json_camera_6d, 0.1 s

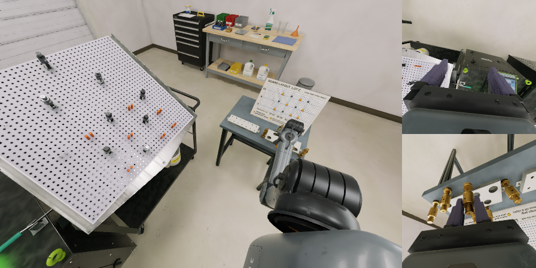R 522 46 865, 25 39 89, -68 -58 45, 26. L -325 315 101, 0 61 79, -51 68 -53, 94. Base. Head -60 52. Camera 1611, 0 -61 -79
{"right": {"position": [0.522, 0.046, 0.865], "rotation": [-0.692, 0.712, -0.121, -0.678, -0.584, 0.447], "gripper": 0.026}, "left": {"position": [-0.325, 0.315, 0.101], "rotation": [0.862, 0.400, -0.310, -0.506, 0.682, -0.528], "gripper": 0.094}, "base": [0.000, 0.000, 0.000], "head": [-1.040, 0.912]}

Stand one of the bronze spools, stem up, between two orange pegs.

{"right": {"position": [0.477, 0.029, 0.867], "rotation": [-0.644, 0.750, -0.153, -0.734, -0.549, 0.399], "gripper": 0.000}, "left": {"position": [-0.325, 0.315, 0.101], "rotation": [0.862, 0.400, -0.310, -0.506, 0.682, -0.528], "gripper": 0.094}, "base": [0.000, 0.000, 0.000], "head": [-1.038, 0.912]}
